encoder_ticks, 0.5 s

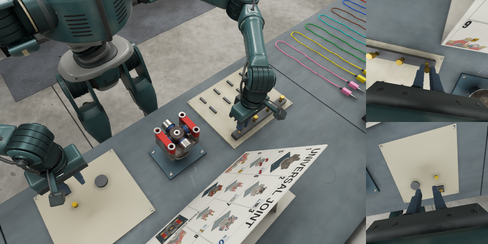R joints 104 62 -110 110 93 -80 47, 429 -291 117, 1 0 -100, 0 -100 0, 27. L joints 79 35 -85 76 -99 86 41, 552 207 61, 1 0 -100, 0 -100 0, 14. Torso joints 430. Base. Camera 761 -211 716, -43 35 -83, 62 78 1
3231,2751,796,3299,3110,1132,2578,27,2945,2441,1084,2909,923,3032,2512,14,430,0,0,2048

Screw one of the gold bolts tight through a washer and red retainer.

3231,2751,796,3299,3110,1132,2578,27,3023,2405,1119,2945,965,3128,2661,9,430,0,0,2048
